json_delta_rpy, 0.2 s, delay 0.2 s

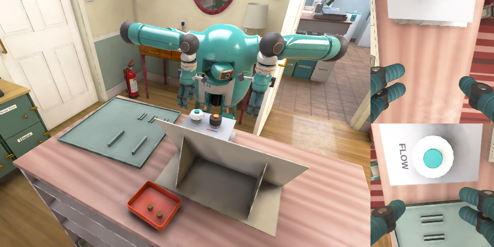R 444 -89 1020, 0 -1 -100, 98 -18 0, 57, tips 0 -38 145, 12 37 146, -12 37 146. L 489 180 1052, 0 -1 -100, -98 18 0, 57, tips 0 38 145, 12 -37 146, -12 -37 146. Base. Camera 1174 78 1460, -78 -19 -60, -24 97 1

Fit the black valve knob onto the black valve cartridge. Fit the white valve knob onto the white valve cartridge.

{"right": {"position": {"x": -7.2, "y": -30.2, "z": 8.9}}}
